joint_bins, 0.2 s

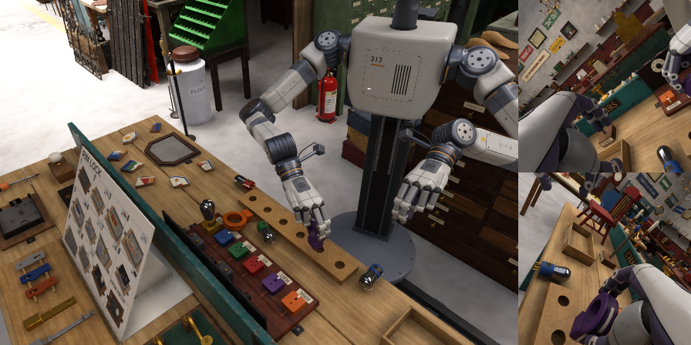R joints 57 27 -54 86 67 -49 -10, 656 -21 112, 21 26 -94, 57 75 33, 53, tips 15 13 124, 24 81 125, 6 81 125, -10 41 57, -21 41 52. L joints 48 49 -46 123 22 -66 47, 598 169 193, 50 -5 -87, -84 22 -50, 45, tips 15 -17 124, 24 -77 126, 7 -77 125, -10 -40 66, -22 -39 59. Torso joints 705. Base. Camera 1260 206 794, -67 -42 -61, -49 87 -6

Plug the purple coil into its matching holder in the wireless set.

129 120 130 128 64 119 197 103 128 128 128 128 128 128 128 128 128 128 129 128 128 129 127 128 128 128 128 128 128 128 119 128 128 128 128 128 128 128 128 128 128 128 128 128 128 128 128 128 128 128
